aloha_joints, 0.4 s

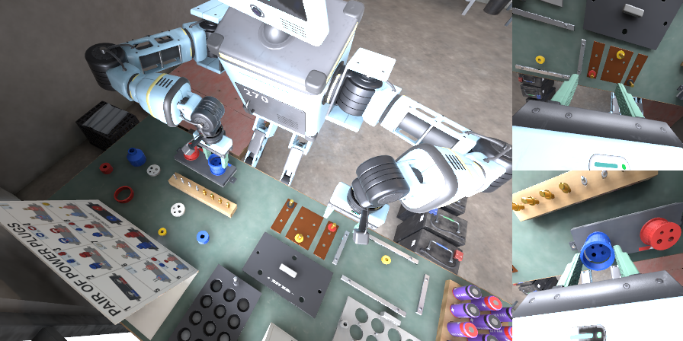R joints 121 26 -98 127 91 -83 101, 345 -63 82, 0 0 -100, -1 -100 0, 57. L joints 125 78 -84 126 -79 100 -130, 377 360 174, -1 -1 -100, 1 -100 1, 68. Torso joints 418. Base. Camera 686 270 754, -47 -25 -85, -51 86 3
[2.174, 1.355, -1.468, 2.193, -1.379, 1.754, -2.277, 0.62, 2.114, 0.447, -1.702, 2.212, 1.588, -1.444, 1.769, 0.52, 0.418, 0.000, 0.000, 0.000]

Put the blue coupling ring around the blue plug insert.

[2.174, 1.355, -1.468, 2.193, -1.379, 1.754, -2.277, 0.62, 2.104, 0.450, -1.711, 2.214, 1.572, -1.439, 1.769, 0.43, 0.418, 0.000, 0.000, 0.000]
